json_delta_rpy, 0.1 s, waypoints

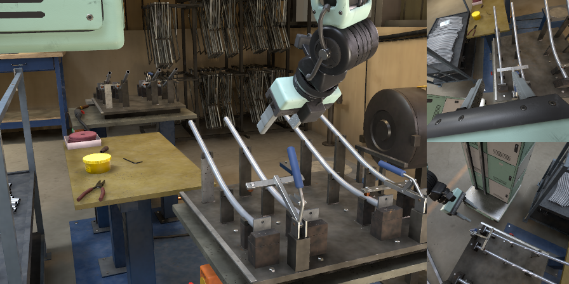R 614 269 973, -12 73 -67, 98 18 2, 60. Camera 292 -483 1158, 24 94 -26, 97 -26 -2

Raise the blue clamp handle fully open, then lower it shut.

{"arm": {"position": {"x": 50.9, "y": -17.6, "z": -10.7}, "rotation": {"roll": -8.0, "pitch": -0.5, "yaw": -5.8}}}
